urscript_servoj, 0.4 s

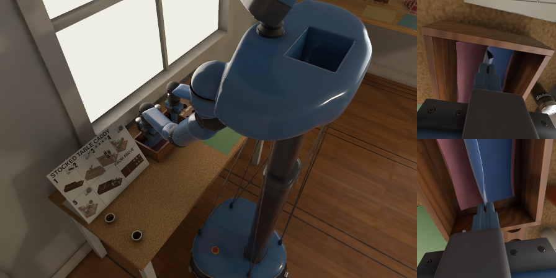R joints -5 23 62 0 -82 -85, 584 -176 848, 6 0 -100, 100 -1 6, 2. L joints -21 31 50 -1 -78 110, 586 29 849, 6 0 -100, 100 -1 6, 2. Torso joints 786. Base. Camera -260 778 2050, 36 -57 -74, -84 -55 1
servoj([-0.0805, 0.4067, 1.0905, -0.0044, -1.4344, -1.4801]) # right
rq_move(250) # right
servoj([-0.3608, 0.5365, 0.8811, -0.0199, -1.3563, 1.9250]) # left
rq_move(250) # left
set_torso([0.786])
set_base([0.000, 0.000, 0.0000])

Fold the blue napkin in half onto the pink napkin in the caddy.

servoj([-0.0835, 0.3803, 1.0690, -0.0056, -1.4126, -1.4769]) # right
rq_move(255) # right
servoj([-0.3679, 0.5179, 0.8484, -0.0092, -1.3328, 1.9309]) # left
rq_move(255) # left
set_base([0.000, 0.000, 0.0003])
